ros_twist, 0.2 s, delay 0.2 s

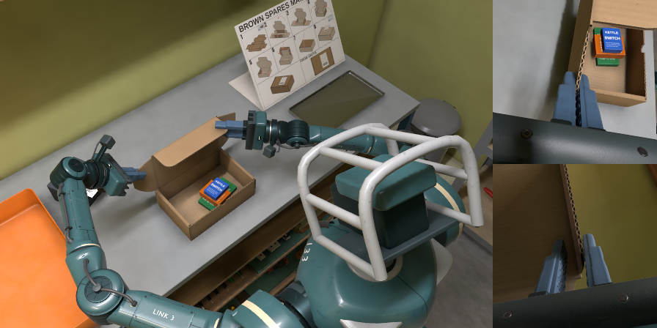R 568 -81 226, 67 74 7, -8 -2 100, 19. L 608 152 186, 2 -75 -66, -100 0 -2, 2. Base. Camera -105 413 1131, 46 -41 -79, -65 -76 1

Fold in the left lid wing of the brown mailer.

right_twist: {linear: {x: -0.086, y: -0.102, z: 0.026}, angular: {x: 0.01, y: 0.27, z: -0.01}}
right_gripper: {position: 0.038}
left_twist: {linear: {x: 0.000, y: 0.000, z: 0.000}, angular: {x: 0.00, y: 0.00, z: 0.00}}
left_gripper: {position: 0.000}
cmd_vel: {linear: {x: 0.000, y: 0.000}, angular: {z: 0.00}}
